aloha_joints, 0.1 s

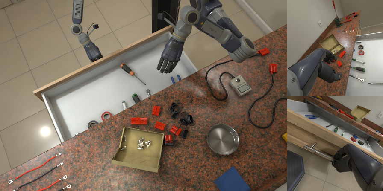R joints 107 71 -132 93 133 -42 -89, 291 -298 785, -2 31 -95, 71 68 20, 0, tips 15 44 123, 22 52 126, 5 48 123, -12 45 120, -25 55 110. L joints 45 83 -54 127 65 -98 66, 420 107 1145, 11 -20 -97, -99 10 -13, 50, tips 16 -17 124, 21 -81 126, 4 -83 125, -12 -81 122, -27 -81 111. Torso joints 602. Camera 972 209 2125, -35 -13 -93, -28 96 -3
[0.781, 1.441, -0.946, 2.210, 1.135, -1.710, 1.154, 0.52, 0.016, -0.017, 0.124, 0.021, -0.081, 0.126, 0.004, -0.083, 0.125, -0.012, -0.081, 0.122, -0.027, -0.081, 0.111, 1.861, 1.230, -2.309, 1.621, 2.315, -0.725, -1.546, 0.00, 0.015, 0.044, 0.123, 0.022, 0.052, 0.126, 0.005, 0.048, 0.123, -0.012, 0.045, 0.120, -0.025, 0.055, 0.110, 0.602]

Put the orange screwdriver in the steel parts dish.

[0.682, 1.410, -1.066, 2.307, 1.016, -1.692, 1.280, 0.48, 0.016, -0.020, 0.124, 0.021, -0.077, 0.125, 0.004, -0.079, 0.125, -0.012, -0.079, 0.122, -0.028, -0.083, 0.109, 1.865, 1.240, -2.302, 1.620, 2.327, -0.730, -1.529, 0.00, 0.022, 0.074, 0.105, 0.019, 0.033, 0.117, 0.005, 0.044, 0.120, -0.012, 0.043, 0.119, -0.035, 0.051, 0.109, 0.602]
